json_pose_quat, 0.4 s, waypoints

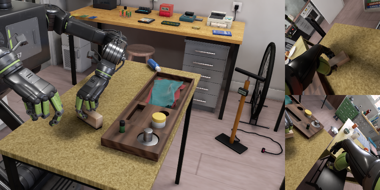R 430 -326 176, 0 0 -100, 99 16 0, 35, tips 15 22 124, 24 72 125, 7 72 125, -10 40 66, -21 39 60. L 410 -80 45, 1 1 -100, 37 93 1, 25, tips 15 -28 124, 24 -68 125, 7 -68 124, -9 -40 61, -21 -39 55. Base. Camera 846 -784 574, -28 83 -48, 94 35 5
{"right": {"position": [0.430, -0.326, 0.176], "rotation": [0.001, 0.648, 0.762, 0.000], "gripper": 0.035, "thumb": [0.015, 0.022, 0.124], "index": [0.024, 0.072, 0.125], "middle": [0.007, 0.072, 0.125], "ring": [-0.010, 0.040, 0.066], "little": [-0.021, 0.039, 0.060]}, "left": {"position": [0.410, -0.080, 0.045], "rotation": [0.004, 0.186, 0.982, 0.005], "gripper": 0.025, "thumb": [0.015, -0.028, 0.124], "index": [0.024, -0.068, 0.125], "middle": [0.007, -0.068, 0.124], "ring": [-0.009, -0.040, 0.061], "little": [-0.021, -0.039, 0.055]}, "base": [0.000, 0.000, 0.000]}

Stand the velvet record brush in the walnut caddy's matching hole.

{"right": {"gripper": 0.036, "ring": [-0.010, 0.040, 0.065]}, "left": {"position": [0.411, -0.079, 0.057], "gripper": 0.011, "thumb": [0.018, -0.052, 0.115], "index": [0.022, -0.054, 0.122], "middle": [0.006, -0.056, 0.120], "ring": [-0.009, -0.040, 0.057], "little": [-0.021, -0.040, 0.052]}}
